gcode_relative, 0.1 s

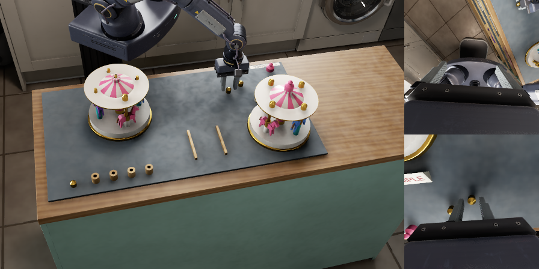R 527 -195 35, 0 0 -100, -78 -62 0, 34. L 304 55 423, 0 0 -100, 0 -100 0, 110. Base. Camera 919 -1418 1276, -24 60 -76, 90 42 6

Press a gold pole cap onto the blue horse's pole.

T1 G91 G1 X0.4 Y0.0 Z-2.4
